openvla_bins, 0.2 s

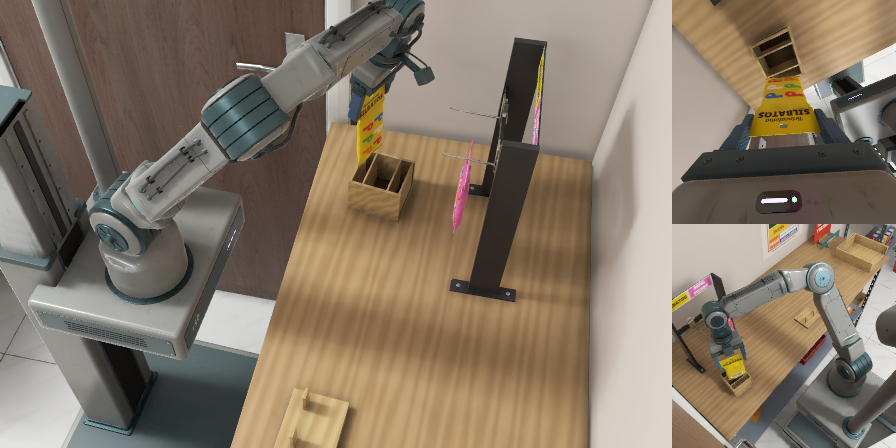R 62 -230 1445, -17 50 85, -61 62 -49, 85. Base. Camera 1256, 0 -62 -78

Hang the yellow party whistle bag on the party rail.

131 131 130 130 154 160 187 128 128 128
